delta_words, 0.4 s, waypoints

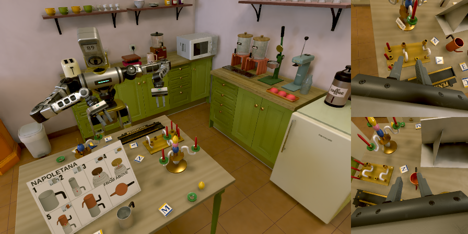R -418 645 950, 57 72 -40, -59 1 -81, 35. L -121 677 1180, 10 73 -67, -99 0 -15, 30. Base. Camera 914, -2 55 84, 100 3 0

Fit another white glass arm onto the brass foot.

R right 113 down 75 away 41 ccw 11 L right 59 down 106 away 61 tipaway 1 cw 6 B500500500
